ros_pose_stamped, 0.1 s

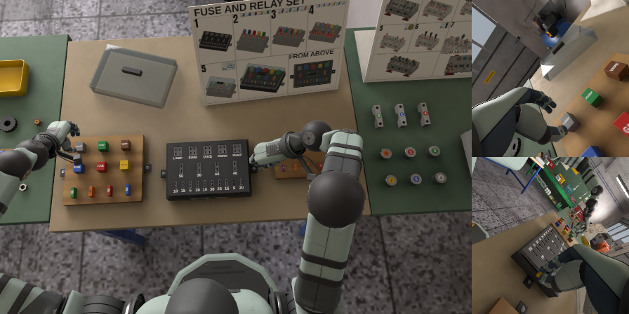R 435 -148 958, 0 7 -100, -1 100 7, 1, tips 12 31 105, 20 43 106, 5 46 105, -8 35 48. L 536 370 936, 1 0 -100, -100 0 -1, 34, tips 13 -16 104, 20 -63 105, 5 -63 105, -8 -33 55. Base. Camera 159 -68 1897, 31 -1 -95, -4 -100 -1
right_pose: {position: {x: 0.4353, y: -0.1477, z: 0.9575}, orientation: {x: 0.003, y: -0.999, z: -0.036, w: 0.001}}
right_gripper: {position: 0.0011}
right_thumb: {thumb_x: 0.0120, thumb_y: 0.0309, thumb_z: 0.1046}
right_index: {index_x: 0.0197, index_y: 0.0429, index_z: 0.1057}
right_middle: {middle_x: 0.0050, middle_y: 0.0465, middle_z: 0.1048}
right_ring: {ring_x: -0.0083, ring_y: 0.0347, ring_z: 0.0479}
left_pose: {position: {x: 0.5356, y: 0.3702, z: 0.9363}, orientation: {x: -0.707, y: 0.707, z: -0.002, w: 0.002}}
left_gripper: {position: 0.0343}
left_thumb: {thumb_x: 0.0126, thumb_y: -0.0159, thumb_z: 0.1044}
left_index: {index_x: 0.0196, index_y: -0.0630, index_z: 0.1054}
left_middle: {middle_x: 0.0053, middle_y: -0.0626, middle_z: 0.1052}
left_ring: {ring_x: -0.0085, ring_y: -0.0334, ring_z: 0.0555}
base: {forward: 0.0000, left: 0.0000, turn_left: 0.000}

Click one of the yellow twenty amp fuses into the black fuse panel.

right_pose: {position: {x: 0.4161, y: -0.1093, z: 0.9537}, orientation: {x: 0.003, y: -0.999, z: -0.037, w: 0.001}}
right_gripper: {position: 0.0000}
right_thumb: {thumb_x: 0.0148, thumb_y: 0.0414, thumb_z: 0.1016}
right_index: {index_x: 0.0191, index_y: 0.0399, index_z: 0.1040}
right_middle: {middle_x: 0.0048, middle_y: 0.0428, middle_z: 0.1030}
right_ring: {ring_x: -0.0082, ring_y: 0.0353, ring_z: 0.0472}
left_pose: {position: {x: 0.5358, y: 0.3707, z: 0.9360}, orientation: {x: -0.707, y: 0.707, z: -0.002, w: 0.002}}
left_gripper: {position: 0.0346}
left_thumb: {thumb_x: 0.0128, thumb_y: -0.0163, thumb_z: 0.1043}
left_index: {index_x: 0.0196, index_y: -0.0626, index_z: 0.1055}
left_middle: {middle_x: 0.0053, middle_y: -0.0628, middle_z: 0.1053}
left_ring: {ring_x: -0.0085, ring_y: -0.0333, ring_z: 0.0554}
base: {forward: 0.0000, left: -0.0001, turn_left: 0.000}
